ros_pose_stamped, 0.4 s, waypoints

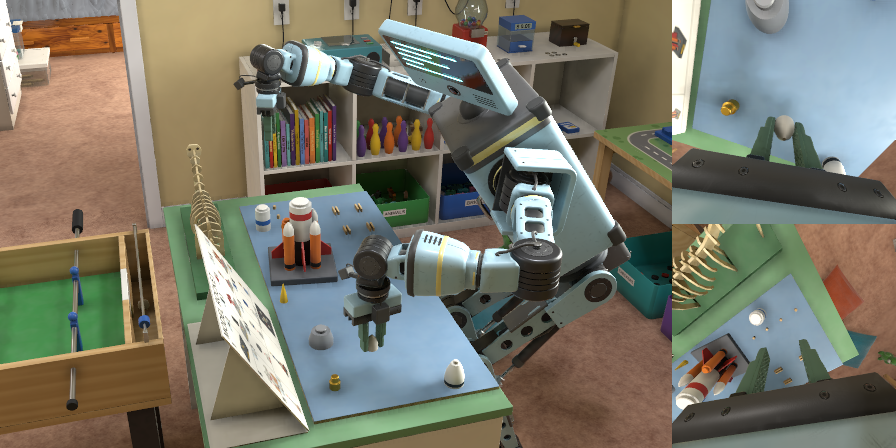R 659 -225 270, 0 0 -100, -18 -98 0, 42. L 461 498 86, 0 1 -100, -93 -36 0, 26. Base. Camera 642 1802 1096, -7 -87 -48, -100 8 0
right_pose: {position: {x: 0.6592, y: -0.2254, z: 0.2703}, orientation: {x: -0.996, y: 0.092, z: 0.001, w: 0.000}}
right_gripper: {position: 0.0424}
left_pose: {position: {x: 0.4606, y: 0.4983, z: 0.0860}, orientation: {x: -0.825, y: 0.565, z: 0.004, w: 0.003}}
left_gripper: {position: 0.0255}
base: {forward: 0.0000, left: 0.0000, turn_left: 0.000}

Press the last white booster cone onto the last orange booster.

right_pose: {position: {x: 0.6592, y: -0.2255, z: 0.2700}, orientation: {x: -0.996, y: 0.092, z: 0.001, w: 0.000}}
left_pose: {position: {x: 0.5084, y: 0.3668, z: 0.1406}, orientation: {x: -0.828, y: 0.561, z: 0.001, w: 0.001}}
left_gripper: {position: 0.0003}
base: {forward: -0.0001, left: 0.0001, turn_left: 0.000}
